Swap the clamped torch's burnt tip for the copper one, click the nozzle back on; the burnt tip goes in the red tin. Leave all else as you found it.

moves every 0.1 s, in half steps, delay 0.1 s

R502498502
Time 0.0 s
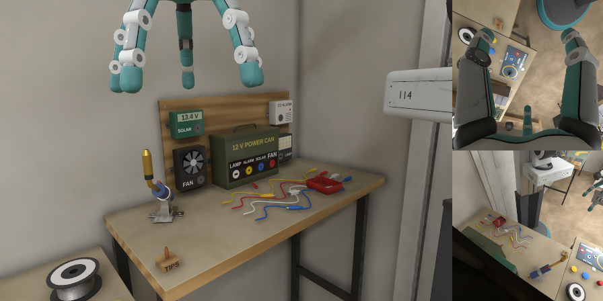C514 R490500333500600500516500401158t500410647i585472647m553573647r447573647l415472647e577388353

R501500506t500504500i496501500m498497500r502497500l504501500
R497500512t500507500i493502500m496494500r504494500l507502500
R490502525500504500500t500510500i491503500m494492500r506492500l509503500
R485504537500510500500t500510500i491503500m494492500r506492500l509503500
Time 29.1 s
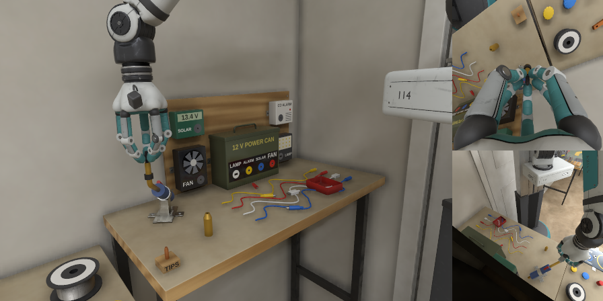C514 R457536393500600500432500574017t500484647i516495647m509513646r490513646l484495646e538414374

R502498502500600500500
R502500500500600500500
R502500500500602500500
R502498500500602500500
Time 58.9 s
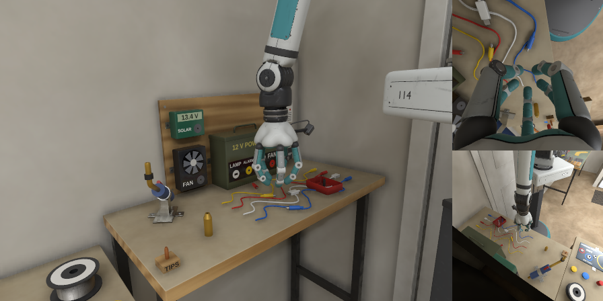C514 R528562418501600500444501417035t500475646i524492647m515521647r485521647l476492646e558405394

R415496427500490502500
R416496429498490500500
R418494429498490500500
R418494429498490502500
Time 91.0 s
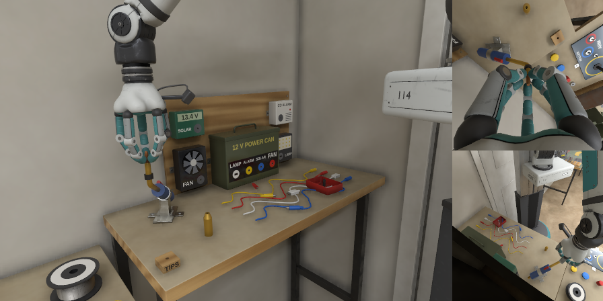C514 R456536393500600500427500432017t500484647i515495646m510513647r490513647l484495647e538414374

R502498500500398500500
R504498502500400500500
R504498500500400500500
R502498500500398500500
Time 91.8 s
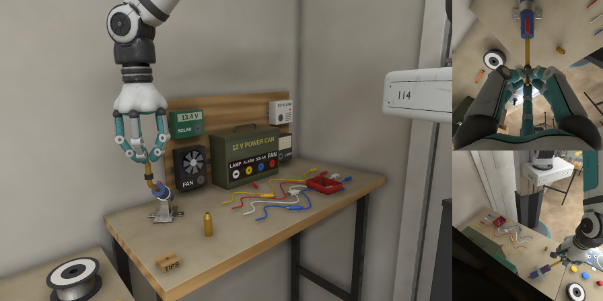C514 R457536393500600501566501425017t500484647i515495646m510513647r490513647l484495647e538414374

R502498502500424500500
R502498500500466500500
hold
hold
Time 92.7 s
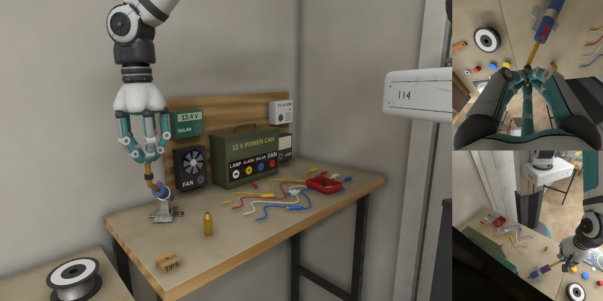C514 R456536393500600500591500459009t500488647i512496647m508510647r492511647l488496647e538414374

R502500500500510500500t500505500i494502500m496495500r504495500l507502501
R502498500500516500500t500506500i493502501m495494501r505493501l508502501
R504500500500526500500t500502499i493502501m496495500r503495500l505501497
R504502500500540500500t500507495i489503492m493490492r507490491l514504490
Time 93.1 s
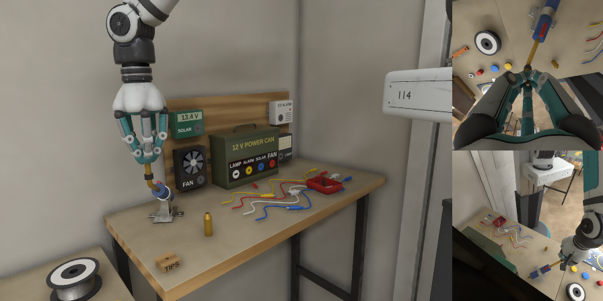C514 R456536393500600500587500451005t500490649i510497650m506509650r494509650l490497651e538414374

R502504500500566500500t500513491i481506484m488484484r512483484l521507483
R502502502500588502500t500517489i477508479m486481481r514481481l526509480
R502498502500600502500i477508482r513481483l524509482
R504498502500602500500t500515491i478508483m486481484l523508483
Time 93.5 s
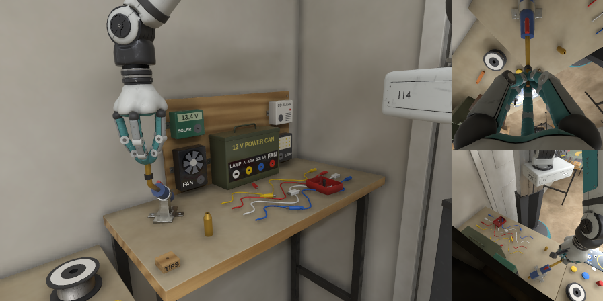C514 R456537393500600501549501413002t500491647i509497647m506508647r495508647l492497648e537414374

R502496500500602500500r512481484
R502496500500602500500
R502496500500602500500
R502496500500602500500
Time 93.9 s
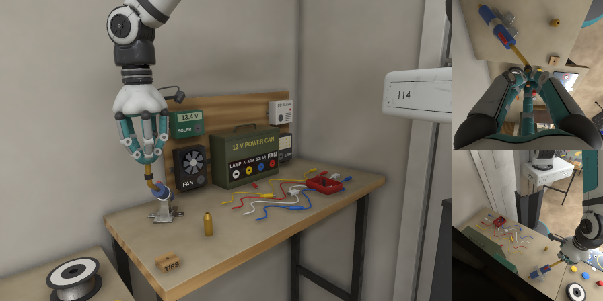C514 R456537393500600501474501403002t500492647i509497647m506508647r495508647l492498648e537414374

R502496500500602502500
R502496500500602502500
R502496500498602500500
R502496500498602500500
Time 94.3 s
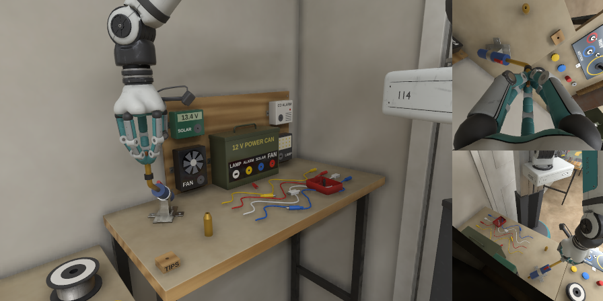C514 R457537393500600501414500449002t500492647i509497647m506508647r495508647l492498648e537414374

R502496500500602500500
R502496500500602500500
R502496500500602502500
R502496500500602502500r511480485
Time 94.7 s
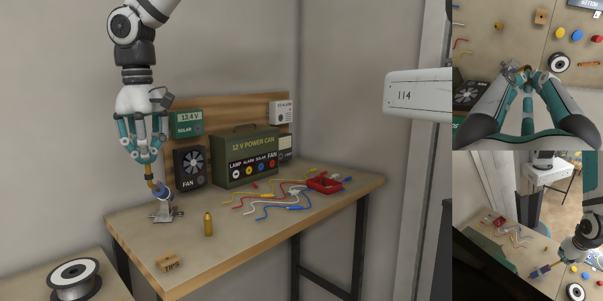C514 R457537393500600500403500523002t500491647i509497647m506507647r495508647l492497648e537415374

R500496500500602500500
R500496500500602500500
R502496500500602502500
R502496500500604502500
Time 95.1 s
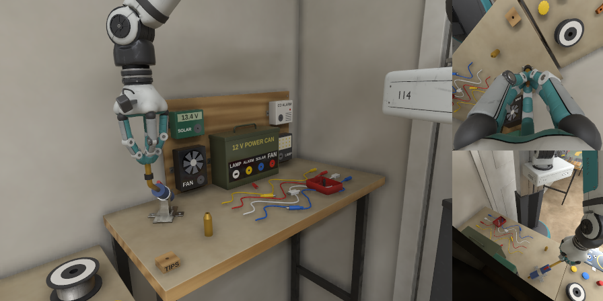C514 R457537393500600501447500585002t500491647i509497647m506508647r495508647l492497648e537415374

R500496502500604502500
R500496502500602502500
R502496502500602502500
R502496502500602500500
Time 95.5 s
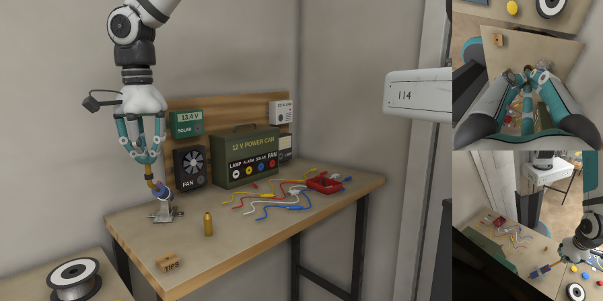C514 R457537393500600501521499598002t500491647i509497647m506508647r495508647l492497648e537415374

R502496502500602500500
R502496502500602502500
R502496502500602502500t500514491i478509483l524508482
R502496502500602500500
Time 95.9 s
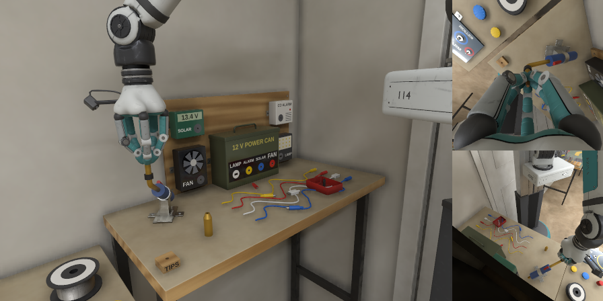C514 R457537393500600500588500547002t500491647i509497647m506508647r495508647l492497648e537414374

R502496502500602500500
R502496502500576502500
R502496502500534502500
hold
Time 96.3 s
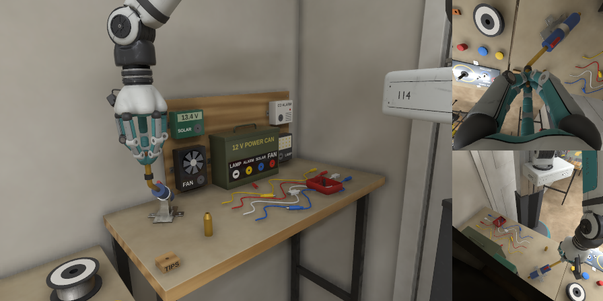C514 R456537393499600500600501496002t500492646i509497647m506508647r495508647l492497648e537414374

hold
Rt500510494i484507489m490486489r508485489l518506488
R502496502500496500500t500503498i495502497m497496497r502495497l505502497
R502496502500488500500t500499500i501500500m500501500r500501500l499500500
R502496500500478500500
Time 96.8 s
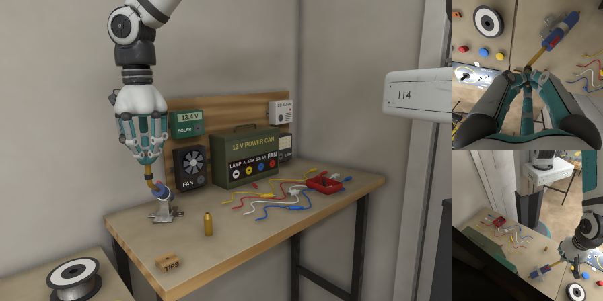C514 R456537393499600500600501497004t500491647i509497647m506509648r494509648l491497649e537414374

R504496500500470500500m500500499r500500499l500500499
R504496500500460500500t500499499i501500499m501500499r500500499l500500499
R502496500502434500500t500497499i503499499m502502499r498502499l498499499
R502498500502410500500t500493499i506498499m504505499r496505499l493497498
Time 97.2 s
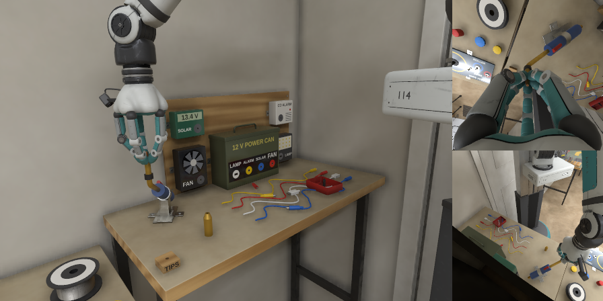C514 R457537393499600500597500524007t500489647i511497647m507510647r493510647l489497648e538414374

R502498500500400500500t500495500i504498500m503504500
R504498502500400498500m502502500r498502500l496499499
R502498502500398498500l499500500
R502500500500398500500t500501500
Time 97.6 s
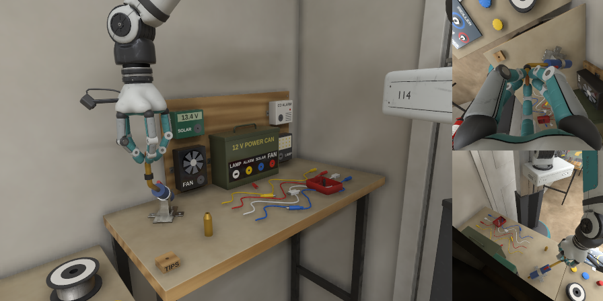C514 R457536393500600501555499584017t500483646i515495647m510513647r490514647l484494646e538414374

R502498500500398500500l501500500
R502498500500398500500
R502498500500398500500
R502498500500398500500
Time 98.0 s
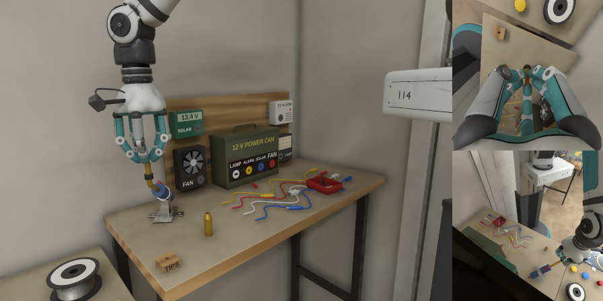C514 R456537393500600501481499598017t500484646i515495647m510513647r490513647l484495646e538414374

R502498500500398500500
R502498500500398500500
R504498500500398500500
R502498500500398500500
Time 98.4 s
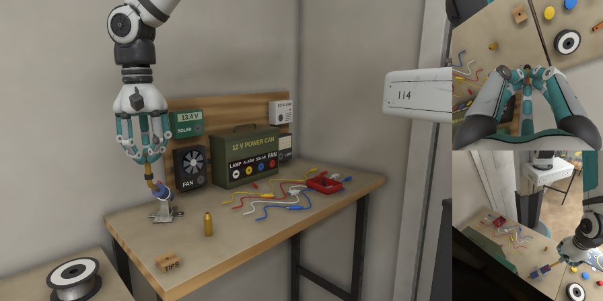C514 R456537393499600500418499557017t500484646i515495647m510513647r490513647l484495646e538414374

R502498502500398500500
R502498502500398498500
R502498500500398500500
R502498500500398500500
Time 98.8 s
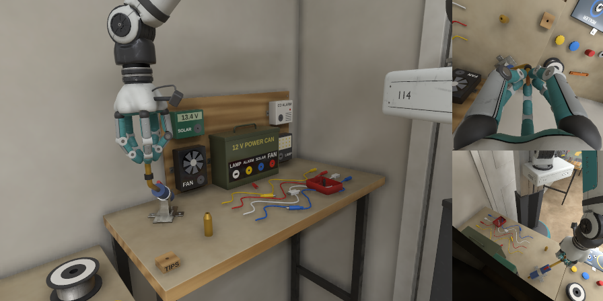C514 R457536393500600500401500483017t500484646i515495647m510513647r490513647l484495646e538414374

R504498500502400500500
R502498500502398500500
R502498500500398500500
R502498500500398500500
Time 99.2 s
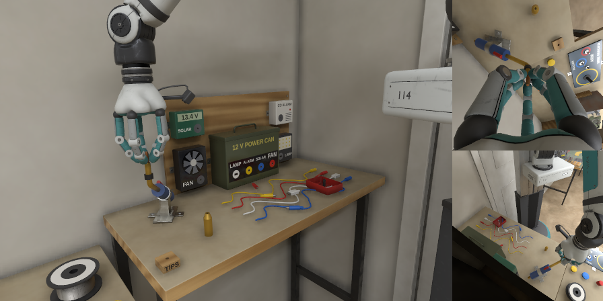C514 R456536393500600501441500419017t500484646i515495647m510513647r490513647l484495646e538414374

R502498500500398500500
R502498500500398500500
R502498500500398500500
R502498500500398500500
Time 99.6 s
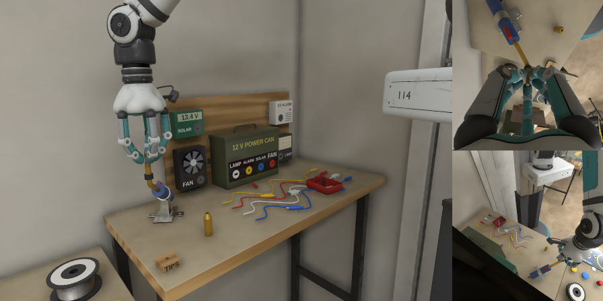C514 R456536393500600500514500401017t500484646i515495647m510513647r490513647l484495646e538414374

R502498500500398500500
R502498502500398500500
R502498502500400500500
R502498500500426500500
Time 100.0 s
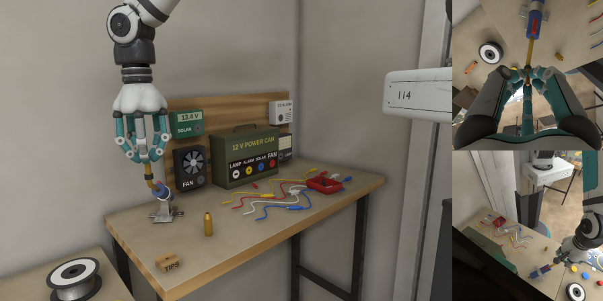C514 R456536393500600500579500439017t500484646i515495647m510513647r490513647l484495646e537414374

R504498500500466500500
hold
R502498500
Rt500499500i499500500
Rt500503500i496501500m498497500r503497500l503501500
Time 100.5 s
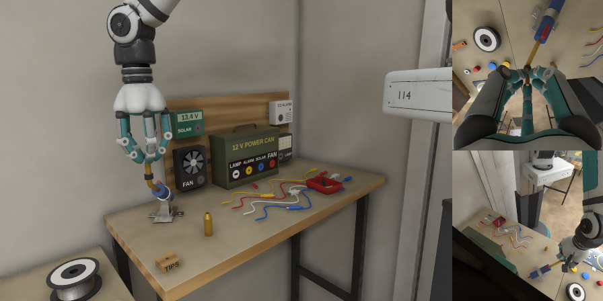C514 R457536393500600500591500460017t500484646i515495647m510513647r490513647l484495646e537414374

Rt500504500i495502500m497496500r503496500l504502500
R502498500500502502500i495502500m497496500r503496500l504502500
Rt500504501i494502500m497495500r503495500l505502500
R502498502500508500500t500504500i493502500m497495499r504495499l505501500
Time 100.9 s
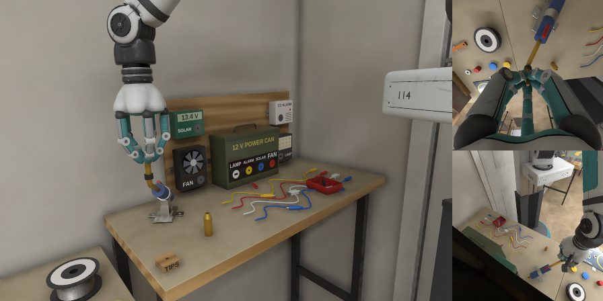C514 R456536393499600500591501459009t500488646i511496648m507510647r493510647l488496647e538414374

R502498502500514500500t500505500i492503501m496494500r505494501l506502500
R502500500500522500500t500506499i497501499m498497500r504495501l508502501
R502502500500532500500t500505497i489503493m495494495r505493494l507502496
R502504500500554500500t500510493i480506486m490486488r510485486l515505488
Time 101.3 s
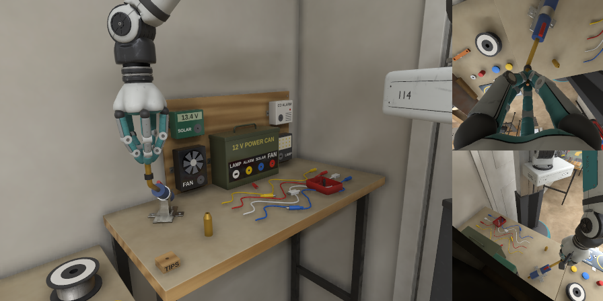C514 R456536393500600500585501447004t500490648i510497650m506508649r494509651l490497650e538414374

R502504500500582500500t500515489i473508480m485480482r515479479l522508481
R502500500500598500500t500516490i473509480r515478481l523508482
R502498500500602500500t500515490l522508483
R502498500500604500500r514479482
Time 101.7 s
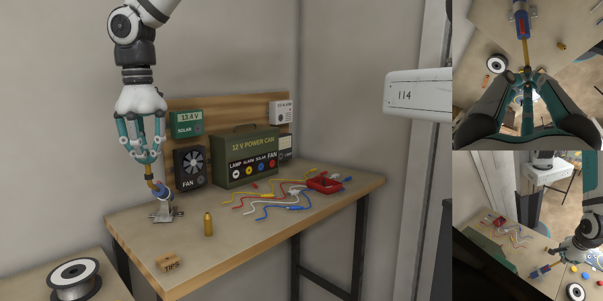C514 R457537393500600500538500408002t500491646i508498649m506507647r495508648l491497647e537415374

R502498500500604502500
R502498500500604502500
R500498500500604500500
R500498500500602500500
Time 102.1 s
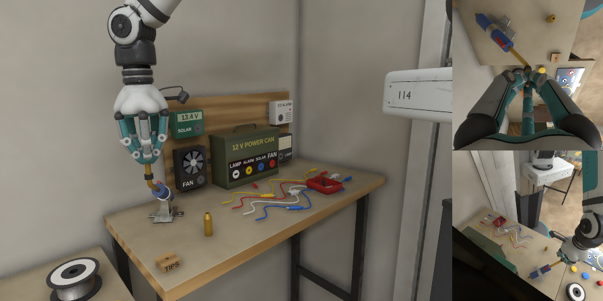C514 R457537393500600501461500408002t500492646i508498649m506507647r495508648l491497647e537414374

R500498500500602502500
R500498500500604502500
R502498502500604502500t500514491m485482484
R502498502500604502500
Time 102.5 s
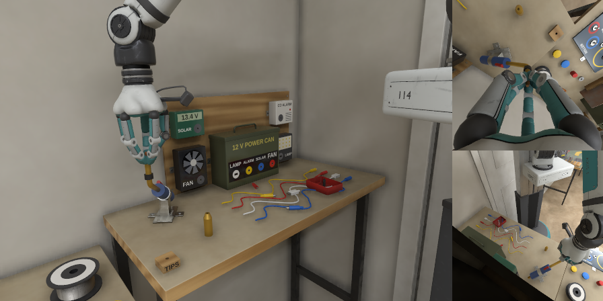C514 R457537393500600501408500462002t500491646i508496649m507506647r497509647l491499647e537415374

R502498502500604500500i474511480m483484484r511477482l522504484
R500498500498600500500i474512480l523502484
R500498500500578502500m481485484r509476483l523500485
R502498500500550502500t500516490i474510481
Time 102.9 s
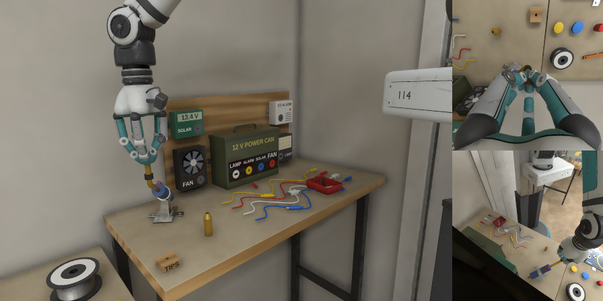C514 R457537393500600500408500539002t500491646i507495649m508504646r498509647l491500646e537415374

R502496502500526500500
Ri475512481m480487485r507476483l524499484
Ri474511481m480488485l524498484
Ri474511480l525498483
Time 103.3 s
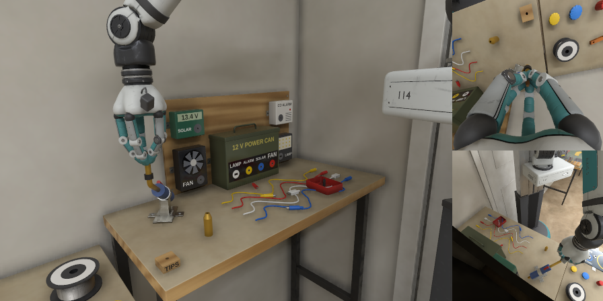C514 R457537393500600500413500550002t500491647i509495649m508505646r499509647l491499646e537415374

hold
hold
Rm479488485r507476483l525498483
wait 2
R502494500t500509495i484506491m490492493r505487492l515500492
R502494500500498500500t500501499i498501499m499499499r500499499l502500499
R502494500t500499500i501500499m501500500r499500500l499500500
R502494500r499500500
R502494500t500500499i500500498m500500499r499500499l499500499
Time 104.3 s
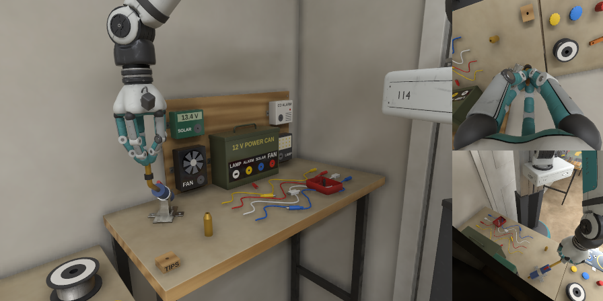C514 R457537393500600500413500549006t500488647i511494650m509507647r498510647l490499647e537414374

R502492500t500500499m500500499r499501499l499499499
R502488500500502502500t500497499i502499499m502503499r497504499l496498499
R504482500t500493500i507499499m503506500r493507500l492496500
R504470500500502500500t500490500i509499498m504509500r491508500l490495500
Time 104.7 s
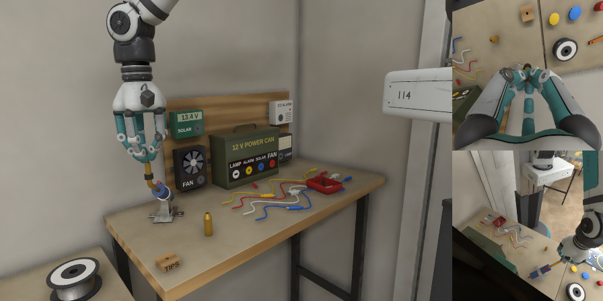C514 R456535393499600500413499549010t500486646i513493649m510509646r496512646l488498646e539413374

R504458500t500489500i510498498m505511500r491508501l489495501
R510458501t500489500i510498499m506511500r492508501l489496501
R522464502500498500500t500489500i511497500m506510500r492509501l489496501
R540480503t500489500i511497500m507510500r493509500l489496500
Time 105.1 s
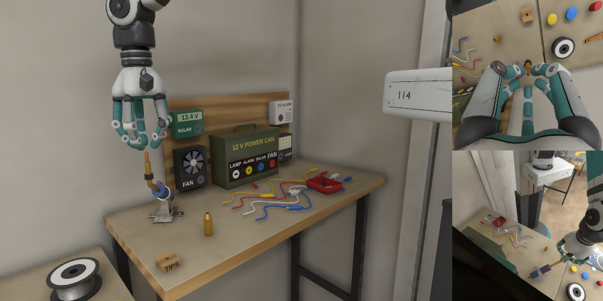C514 R457528393500600500413499550033t500475646i523492647m515519646r486520647l477493646e541410373

R556498503500498500500t500490500i510497500m506509500r493508500l490496500
R571512504t500494500i507498500
R581520503500498500500
R583532505500498498500
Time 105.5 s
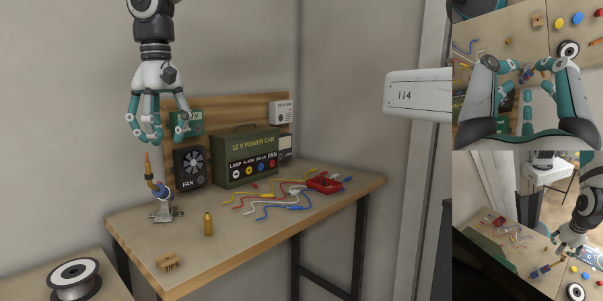C514 R468527394499600500413499549058t500462647i534489647m522529646r479529647l465489647e549404373

R577546505500498498500
R558564503500498500500
R540576501500498500500
R520580502500496500500
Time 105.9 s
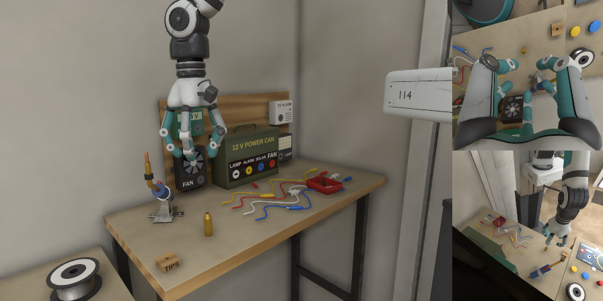C514 R484537395499600500412499547060t500462647i536488647m522530646r477530647l464488647e552401374

R508574501
R502562502
R502552500
R502542500
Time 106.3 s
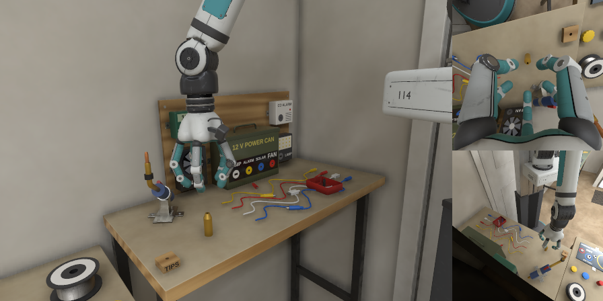C514 R487554395500600500411500546060t500462647i536488647m522530646r477530647l464488647e544408377

R502532500
R502520500
R502512500
R502504500
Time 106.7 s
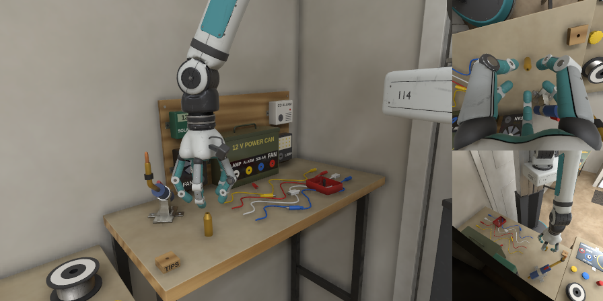C514 R487561395500600500411500546060t500462647i536488647m522531646r477530647l464488647e540413378

hold
hold
R502504500t500503500i496501500m498498500r503497500l503501500
R502512500500498498500t500507500i493502500m496495500r505494500l507502500
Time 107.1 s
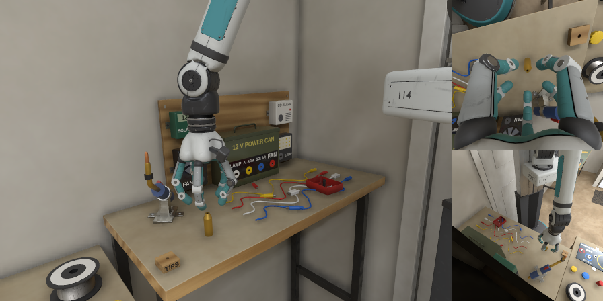C514 R487562395499600500411499546060t500462647i536488647m522530646r477530647l464488647e540413378

R502526500t500510500i490503500m494492500r506492500l510503500
R504536500500500500500t500511500i489504500m493491500r507491500l511504500
R504542500t500511500i489504500m493491500r507490500l511504500
R502544500t500511500i489504500m493490500r507490500l511504500
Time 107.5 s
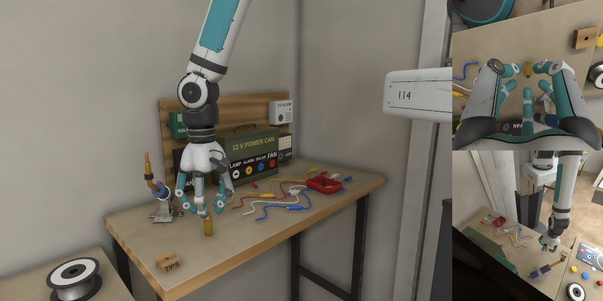C514 R487569395500600500411500545038t500473647i525492647m516522647r484522647l474492647e536417379

R502538500t500508500i494502499m494491500r504495499
R502530500t500505500i494502499m497496500r504495499l506502499
R502520500t500501499i498501499m499499499r502498499l502501499
R502510500t500504498i492502497m496495497r505493497l507502497
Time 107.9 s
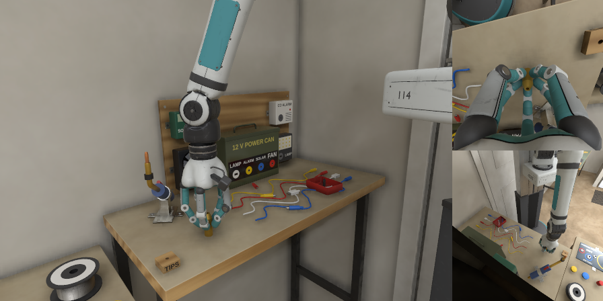C514 R487577395500600500411500545019t500483647i517495646m510514647r490514647l483495647e532423380

R502502500t500509495i487504492m492489492r509488492l513504492
R502500500t500513493i482506489m489485489r511485489l517505489
Rl517505490
hold
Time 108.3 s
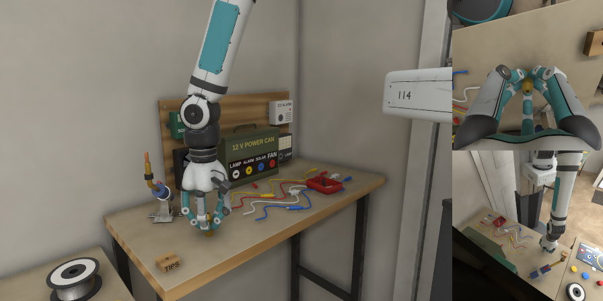C514 R487578395500600500411500545014t500485645i514495645m509512645r492512646l486496645e531424381

Rr510485489
Rt500512493i483506489r511485489l517504490
Rm490486490
R502496500i482507489m490485490l518505489
R502490500m490485489r511484488
R502482500t500513492
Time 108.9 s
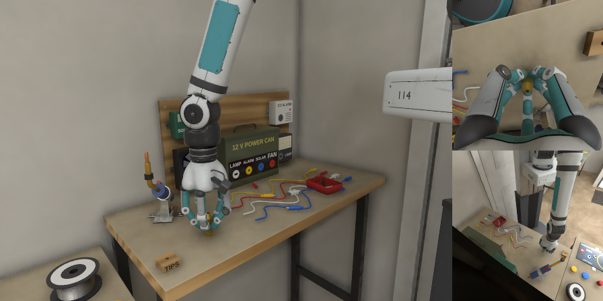C514 R487578395500600500411500545014t500485645i514495645m508512645r492512646l486496645e531424381

R502468500
R502452500
R502434500
R502418500
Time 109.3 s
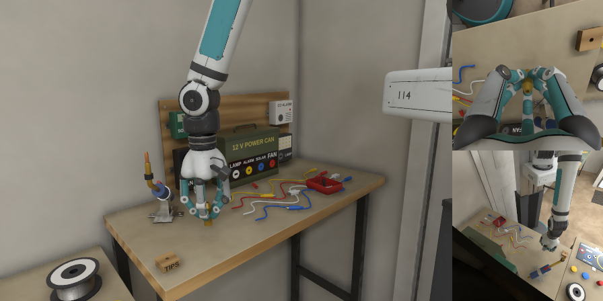C514 R487570395500600500411500545013t500485645i514495645m508512645r492512645l486496645e535420380

R500404500
R492398501
R480398498t500513493i482508488l519504489
R464400497
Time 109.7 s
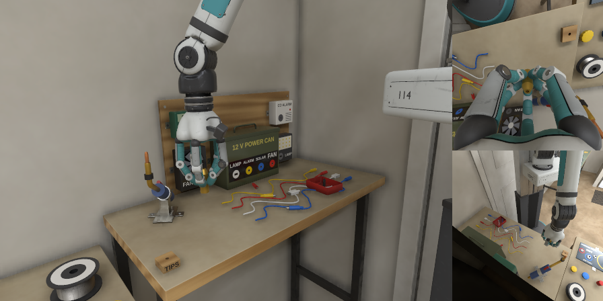C514 R485546395500600500411500545013t500485645i514495645m508512645r492512646l486496645e547405375

R448410498
R438420497
R436434498
R438446497
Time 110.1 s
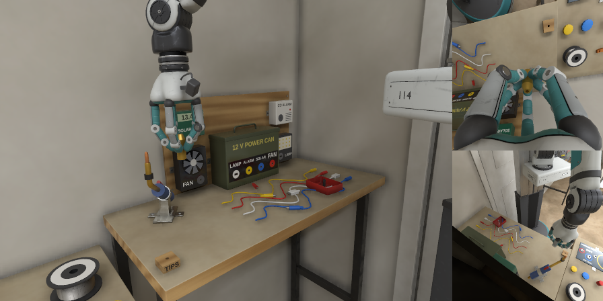C514 R473530394500600500411500545013t500485646i514495645m508512645r492512646l486496646e550403373

R444456497
R452464498
R460476499
R468488499
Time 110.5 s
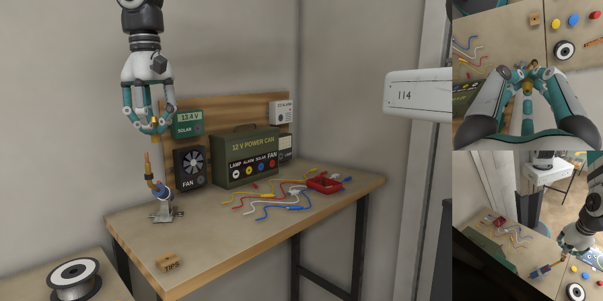C514 R461521393500600500411500545013t500485646i514495645m508512645r492512646l486496646e546405372

R480506500
R488518501
R496518500
R500512500
